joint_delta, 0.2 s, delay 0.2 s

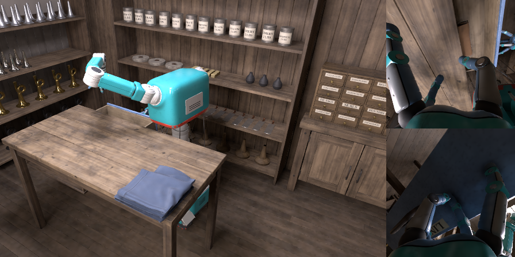R joints 36 32 -60 99 99 -37 -65, 344 37 704, -11 92 -39, -5 38 92, 0, tips 0 -6 123, 77 0 120, 0 0 120, -78 0 121. L joints 116 82 -92 109 -63 91 -4, 418 309 1019, -1 0 -100, 60 -80 0, 45, tips 0 29 123, 96 0 108, 0 -30 123, -96 0 108. Torso joints 337. Base. Camera -1118 1396 1774, 50 -70 -50, -80 -60 3

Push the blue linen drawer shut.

R521455475477466526537500t500527479i498500501m500470472r503500501 L499501499500499499499500t500501500i500500500m500500500r500500500 B500500500
